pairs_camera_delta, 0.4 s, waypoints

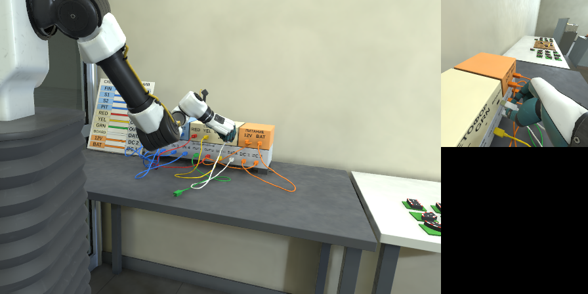R 30 -30 1245, 15 69 71, 97 5 -25, 4, tips 19 33 124, 16 59 125, 7 45 62, -10 43 56, -22 42 51. Base. Camera 395, 6 -97 -23

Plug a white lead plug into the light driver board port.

position x=+0 y=-4 z=+5 rotation rx=-1.2 ry=-1.9 rz=-0.1 grip=-4 thumb thumb_x=+0 thumb_y=+12 thumb_z=-4 index index_x=+2 index_y=-11 index_z=-4 middle middle_x=+0 middle_y=+0 middle_z=+0 ring ring_x=+0 ring_y=+0 ring_z=+0 little little_x=+0 little_y=+0 little_z=+0 | base forward=+0 left=+0 turn_left=+0.0
